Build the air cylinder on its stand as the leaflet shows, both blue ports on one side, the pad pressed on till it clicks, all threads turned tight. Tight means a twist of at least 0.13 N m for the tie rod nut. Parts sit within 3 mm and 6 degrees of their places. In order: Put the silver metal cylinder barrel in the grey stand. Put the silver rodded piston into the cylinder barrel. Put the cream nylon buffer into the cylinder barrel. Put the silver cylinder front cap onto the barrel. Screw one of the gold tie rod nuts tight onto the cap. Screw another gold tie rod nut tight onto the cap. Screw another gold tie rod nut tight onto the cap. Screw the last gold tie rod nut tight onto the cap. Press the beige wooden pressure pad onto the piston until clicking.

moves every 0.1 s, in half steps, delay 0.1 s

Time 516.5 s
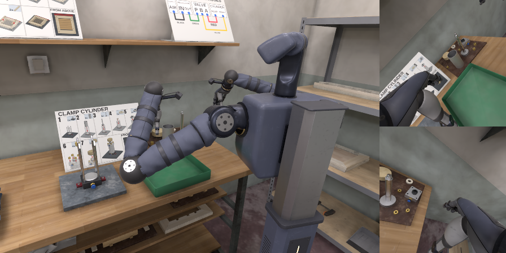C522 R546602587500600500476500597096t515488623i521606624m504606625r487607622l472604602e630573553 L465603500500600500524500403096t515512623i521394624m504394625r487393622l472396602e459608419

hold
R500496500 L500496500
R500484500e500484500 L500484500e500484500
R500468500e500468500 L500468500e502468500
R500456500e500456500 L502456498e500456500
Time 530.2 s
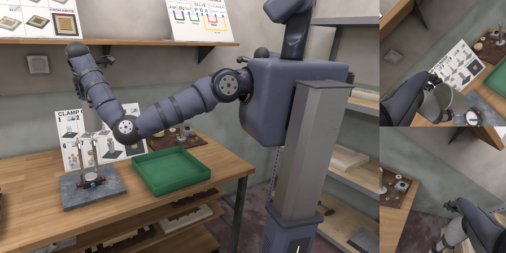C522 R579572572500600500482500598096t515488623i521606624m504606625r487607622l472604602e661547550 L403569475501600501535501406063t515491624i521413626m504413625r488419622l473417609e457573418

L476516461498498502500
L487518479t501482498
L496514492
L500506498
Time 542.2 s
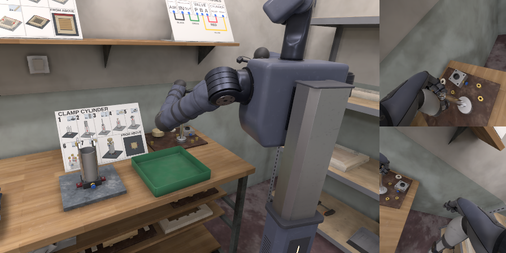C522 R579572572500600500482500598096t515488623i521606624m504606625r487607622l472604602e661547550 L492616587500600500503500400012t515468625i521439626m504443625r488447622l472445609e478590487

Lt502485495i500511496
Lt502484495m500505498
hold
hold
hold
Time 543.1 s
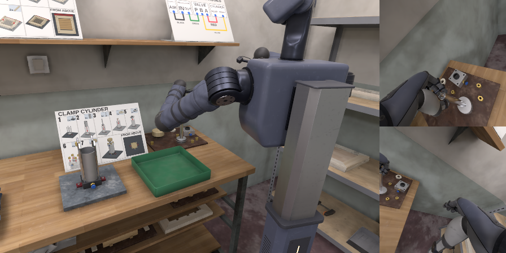C522 R579572572500600500482500598096t515488623i521606624m504606625r487607622l472604602e661547550 L492616586500600500503500400011t515467624i521439626m504444625r488448622l473445609e478590487

L492474490500496500500t503481493i499514495
L487460481500492500500t503479493i499515495m501505498
L477450469500490500500
L468438458502486500500
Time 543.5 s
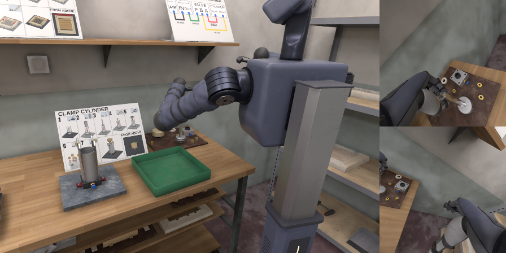C522 R579572572500600500482500598096t515488623i521606624m504606625r487607622l472604602e661547550 L490612585500600500505500400011t515467624i521439626m504443625r488448622l473445609e476589486

L459432446502482500500m500506497
L451434438500480500500
L445438429498476500500
L442440425500474500500
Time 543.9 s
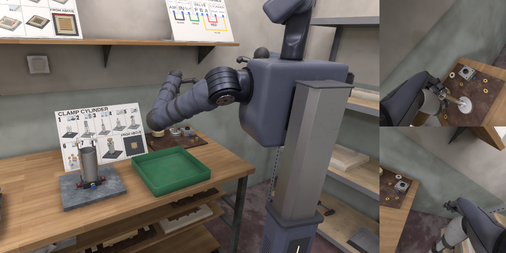C522 R579572572500600500482500598096t515488623i521606624m504606625r487607622l472604602e661547550 L482599574500600501518501402011t515466624i521438626m503443625r488448622l473445609e469586479

L440444423500476500500
L440446423500476500500
L438448421498474500500
L438450421498476500500
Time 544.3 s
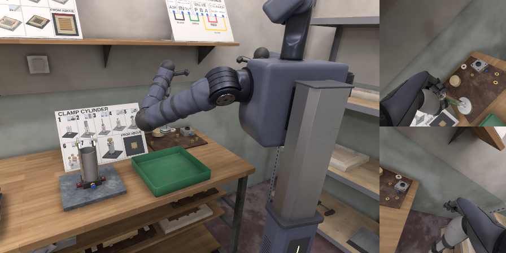C522 R578572572500600500482500598096t515488623i521606624m504606625r487607622l472604602e661547550 L469588557500600502536502407010t515466624i521438626m503444625r488448622l473445609e461582467

L438450421500476500500
L438452421500474500500i499517494
L438452421500474500500
L438454421498476500500
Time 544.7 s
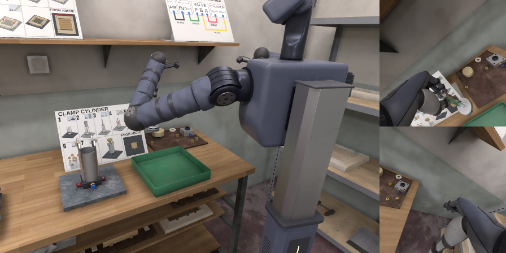C522 R578572572500600500482500598096t515488623i521606624m504606625r487607622l472604602e661547550 L455578540500600502554502416010t515466624i522438626m503444625r488448622l473445609e454576454

L438454419498476500500e478448423
L438454419500474502500e482444419
L438454419500474502500
L438456419500476500500
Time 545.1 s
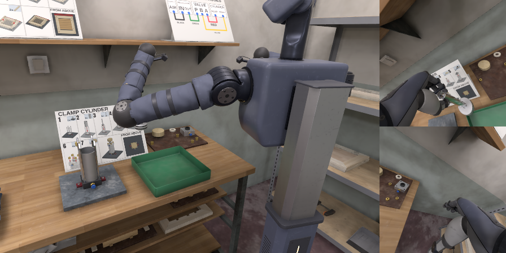C522 R578572572500600500482500598096t515488623i521606624m504606625r487607622l472604602e661547550 L441569522499600501569502427010t515466624i522438626m503444625r488448622l473445609e450566437

L436458421500476500500e504500466
L436460421498474500500e502492462
L436458419498474502500e501492470
L436460417500474502500e503500480
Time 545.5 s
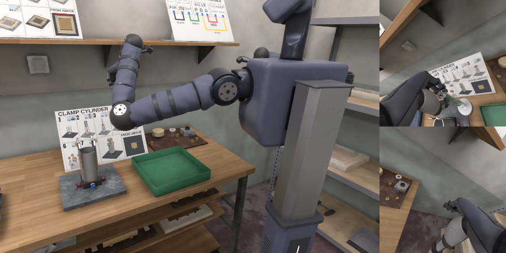C522 R578572572500600500482500598096t515488623i521606624m504606625r487607622l472604602e661547550 L426561505499600501581501442010t515466624i522438626m503444625r488448622l473445609e451566430

L436466417500476502500e503504488
L434472417498476500500e502506492
L436484419498476500500e504510492
L440494423500476502500e506512490
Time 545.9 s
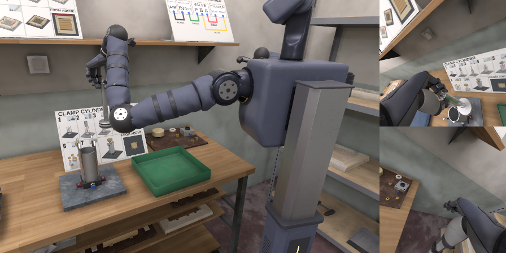C522 R578572572500600500482500598096t515488623i521606624m504606625r487607622l472604602e661547550 L412554486498600501591502458010t515466624i522438626m503444625r488448622l473445609e452567426

L449504433500480502500
L459510444498484500500
L470514458498488500500
L479514473500492502500
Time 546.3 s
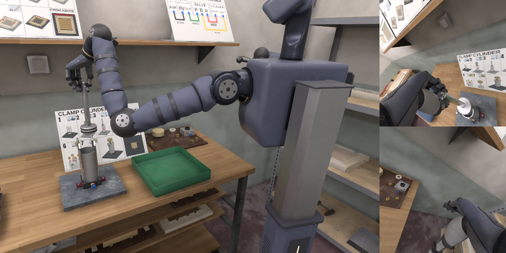C522 R578572572500600500482500598096t515488623i521606624m504606625r487607622l472604602e661547550 L400555472498600501596502472010t515466624i522438626m503444625r488448622l473445609e453570425

L491512486500494502500m501504499
L498506494
hold
hold
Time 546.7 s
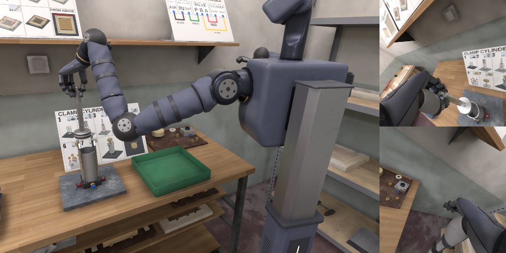C522 R578572572500600500482500598096t515488623i521606624m504606625r487607622l472604602e661547550 L397558468498600501597502476010t515466624i522438626m504444625r488448622l473445609e455573424

hold
L502494500
hold
hold
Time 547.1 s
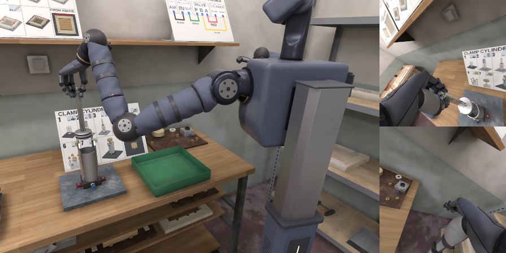C522 R578572572500600500482500598096t515488623i521606624m504606625r487607622l472604602e661547550 L397558468498600501597503476010t515466624i522438626m504444625r488448622l473445609e455573424

hold
hold
hold
L506492500
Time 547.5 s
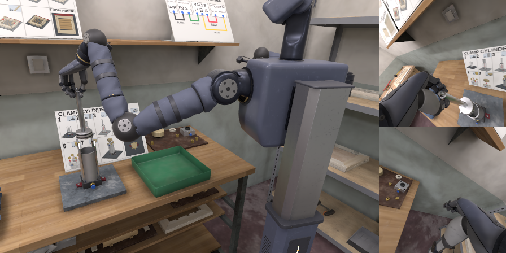C522 R578572572500600500482500598096t515488623i521606624m504606625r487607622l472604602e661547550 L397558468498600501597503476010t515466624i522438626m504444625r488448622l473445609e455573424

hold
hold
hold
L504508498
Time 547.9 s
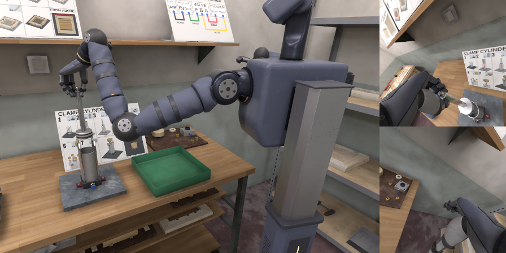C522 R578572572500600500482500598096t515488623i521606624m504606625r487607622l472604602e661547550 L397558468498600501597503476010t515466624i522438626m504444625r488448622l473445609e455573424

L506522498
L506530498500500502500
L506530498
L508530498t503481493i498518493m500504497
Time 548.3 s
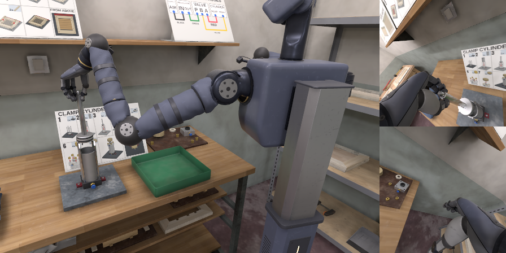C522 R578572572500600500482500598096t515488623i521606624m504606625r487607622l472604602e661547550 L398563468497600501597503476010t515466624i522438626m504444625r488448622l473445609e457577424

L508528498500500502500
L506524500
L504520500
L502518498
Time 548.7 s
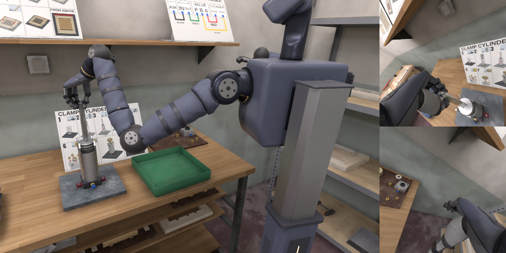C522 R578572572500600500482500598096t515488623i521606624m504606625r487607622l472604602e661547550 L399570468496600501597504476010t515466624i522438626m503444624r488448622l473445609e460583423

L502514498
L504510500
L504506500
L502502500
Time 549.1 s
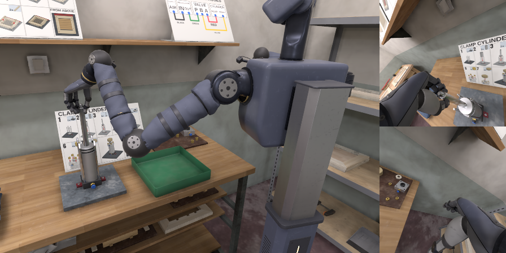C522 R578572572500600500482500598096t515488623i521606624m504606625r487607622l472604602e661547550 L399575468496600501597504476010t515466624i522438626m503445624r488448622l473445609e462586423

hold
hold
hold
L504510500
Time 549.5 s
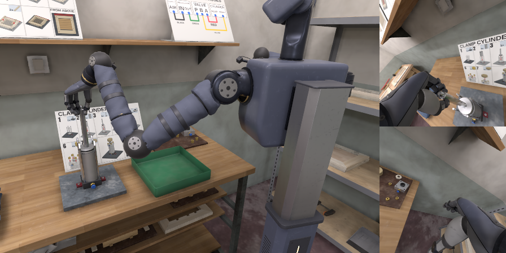C522 R578572572500600500482500598096t515488623i521606624m504606625r487607622l472604602e661547550 L399576468496600501597504476010t515466624i522438626m503444624r488448622l473445609e463587422

L504530500e519520489
L502550498e527530487
L500562498e533538490
L502568500e535538490
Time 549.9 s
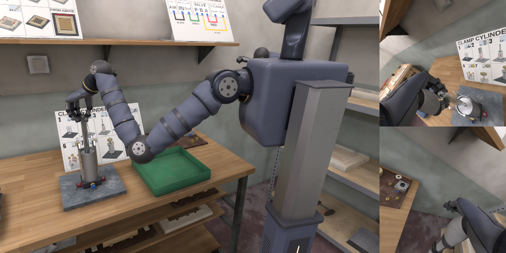C522 R578572572500600500482500598096t515488623i521606624m504606625r487607622l472604602e661547550 L399585468496600501597504476010t515466624i522438626m503444624r488448622l473445609e466591421

L502566500
L502556500t502481493m501503499
L504544500
L504530498
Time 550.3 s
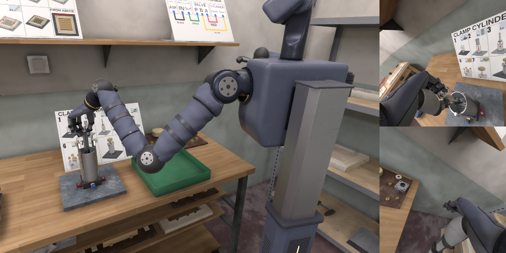C522 R578572572500600500482500598096t515488623i521606624m504606625r487607622l472604602e661547550 L399599468496600501597504476010t515466624i522438626m504444625r488448622l473445609e473598419

L502520498
L502514500
L502508500
hold
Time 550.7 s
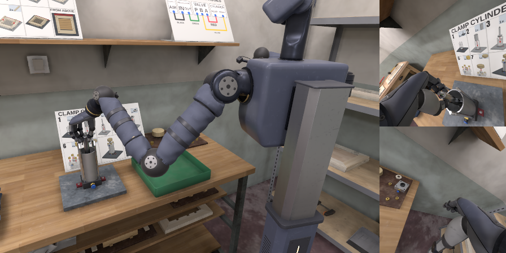C522 R578572572500600500482500598096t515488623i521606624m504606625r487607622l472604602e661547550 L399605468496600501597504476010t515466624i522438626m504444625r488448622l473445609e477601419

L502500500
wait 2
L502502500t502485495i498514495m500503499
L502500500t501495499i499505499m500501500
Lt500501500i500499500m500499500r500499500l500499500
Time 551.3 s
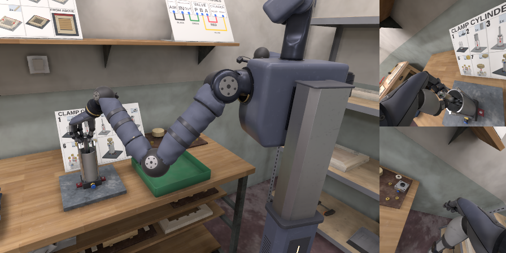C522 R579572572500600500482500598096t515488623i521606624m504606625r487607622l472604602e661547550 L399605467496600501597504476010t515466624i522438626m504444625r488448622l473445609e477601419

L502498500t500502500i501498500m500498500r500497500l500497500
L502484500t500503500i500497500m500496500r500496500l500496500
L500466500t500504500i500497500m500495500r500495500l500495500
L500446500t500508500i499492499m501488500r500485500l500486500
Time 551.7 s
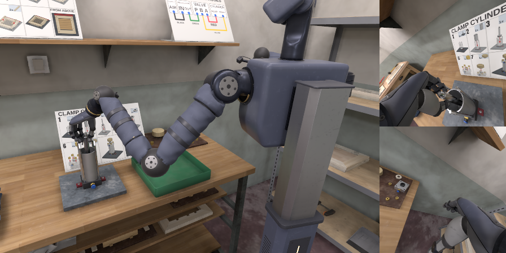C522 R579572572500600500482500598096t515488623i521606624m504606625r487607622l472604602e661547550 L399604467496600501597504476016t515469625i522435627m504441625r488445622l473443609e476601419

L502436500i499495499m501488500l500487500
L500446500m500493500r500490500
L500466500i500501500m500499500l500496500
L500484500
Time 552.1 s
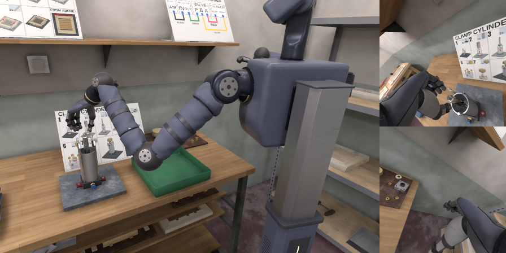C522 R579572572500600500482500598096t515488623i521606624m504606625r487607622l472604602e661547550 L399592468496600501597504476032t515476625i521429626m504429625r488431622l472429609e471596420

hold
hold
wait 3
L498502500
hold
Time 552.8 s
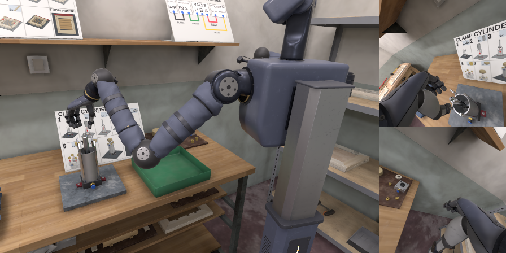C522 R579572572500600500482500598096t515488623i521606624m504606625r487607622l472604602e661547550 L399590468496600501597504476032t515477625i521430626m504430625r488430622l472428610e469595421

L498502500
hold
hold
hold
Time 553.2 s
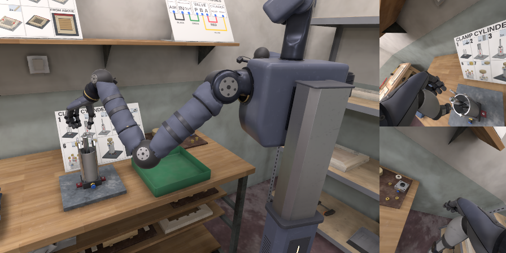C522 R579572572500600500482500598096t515488623i521606624m504606625r487607622l472604602e661547550 L399590468496600501597504476032t515477625i521430626m504430625r488430622l472428610e470595421

B500500494
B500500484
B500500473
R504500502 L504498502 B500500462
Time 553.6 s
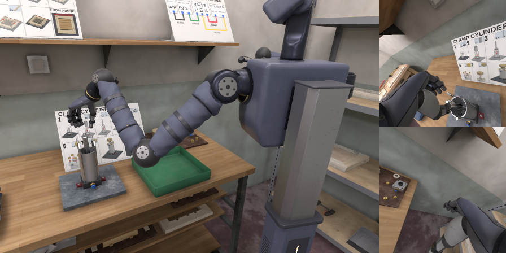C522 R582572572500600500485500599096t515488623i521606624m504606625r487607622l472604602e663547548 L399590473496600501596504473032t515477625i521430626m504430625r488430622l472428610e469595423

L504498504 B500500453
R504500500 B500500444
R504500500500502500500 B500500437
B500500431
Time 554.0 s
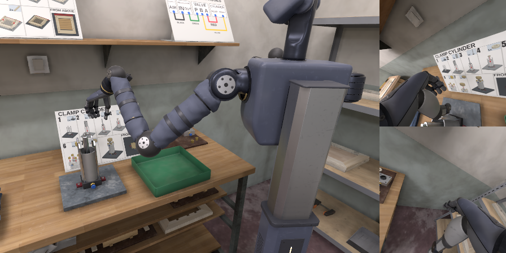C522 R603572571500600500501500600096t515488623i521606624m504606625r487607622l472604602e677547537 L407590502496600501591504459032t515477625i521430626m504430625r488430622l472428610e468595440

L502498502 B500500427
B500500424
B500500423
R500500498 B500500423
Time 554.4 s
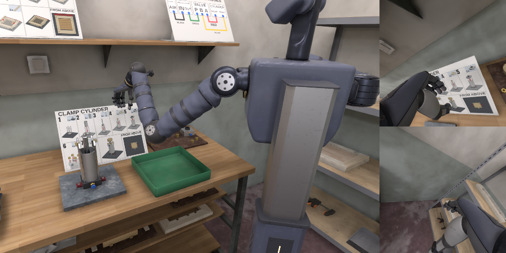C522 R633572564500600500524500597096t515488623i521606624m504606625r487607622l472604602e697547514 L426590541497600502579504439032t515477625i521430626m504430625r488430622l472428610e471595466

B500500424
B500500427
B500500433
B500500439
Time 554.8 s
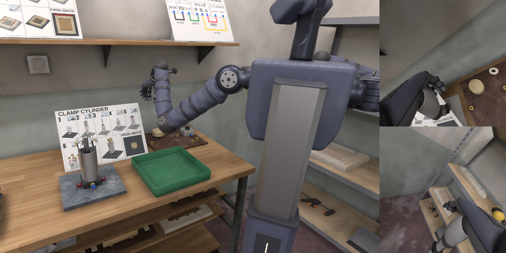C522 R660572551500600500545500589096t515488623i521606624m504606625r487607622l472604602e711547487 L454590575497600503564504423032t515477625i521430626m504430625r488430622l472428610e480595493

L498500498 B500500447
B500500456
B500500466
L496500498 B500500476
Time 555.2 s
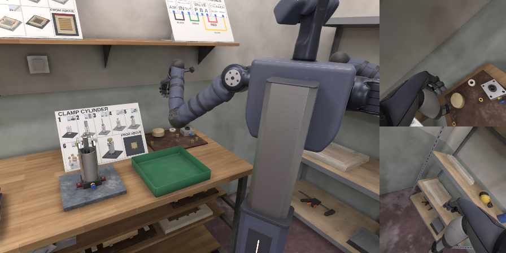C522 R676572538500600500558500581096t515488623i521606624m504606625r487607622l472604602e717547466 L476590594497600503551504414032t515477625i521430626m504430625r488430622l472428610e490595510

R498500502 B500500487
R496500502500498500500 L496502498
R496498502
hold
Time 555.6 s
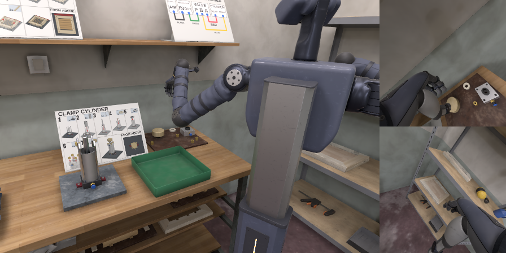C522 R679572535500600500561500580096t515488623i521606624m504606625r487607622l472604602e718547460 L481590598498600503548504412032t515477625i521430626m504430625r488430622l472428610e494595514

L500498500
hold
hold
hold
L498492508500502500500t500502500i500497500m500497500r500497500l500497500
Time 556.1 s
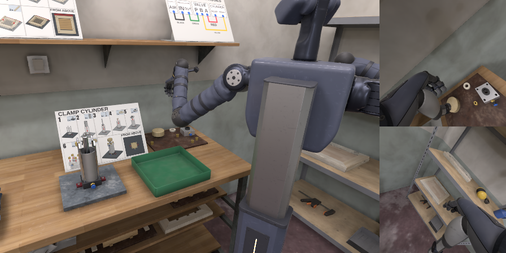C522 R679572536500600500560500580096t515488623i521606624m504606625r487607622l472604602e718547460 L481590598498600504548504412032t515477625i521430626m504430625r488430622l472428610e494595514

L497488520500504500500t500511500i500489500m500489500r500489500l500490500
L496516536498506500500t500512500i500488500m500488500r500487500l500488500
L494550550498508500500
L493574556500510498500
